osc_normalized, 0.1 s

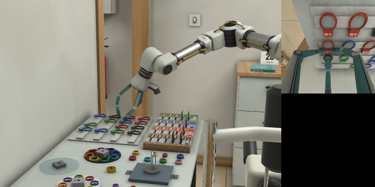R 775 -266 23, 44 3 -90, 39 89 22, 33, tips 0 -23 199, 19 12 200, -20 11 199. Base. Camera 243 1353 542, 26 -93 -24, -96 -27 0

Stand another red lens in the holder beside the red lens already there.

[0.000, 0.000, 0.000, 0.000, 0.000, 0.000, 0.72, 0.000, 0.008, 0.000, -0.008, -0.004, 0.000, 0.006, -0.003, 0.000, 0.000, 0.000, 0.000]
